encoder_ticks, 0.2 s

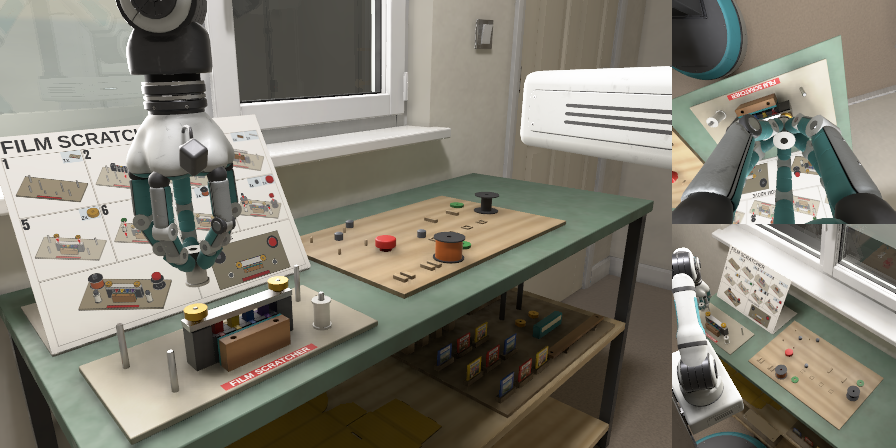R joints -71 46 88 0 47 36, 251 571 917, 0 0 -100, 81 58 0, 16, tips 0 -15 147, 15 -5 147, 10 13 147, -9 13 148, -16 -5 146. Torso joints 734. Base. Camera -280 626 1103, 88 -37 -29, -39 -92 -2
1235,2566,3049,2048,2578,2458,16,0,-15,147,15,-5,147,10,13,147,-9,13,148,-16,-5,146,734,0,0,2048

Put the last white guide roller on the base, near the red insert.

1208,2614,2981,2048,2600,2475,2,0,-3,140,-1,1,138,-1,-1,137,3,-2,137,-2,-1,138,734,0,0,2048
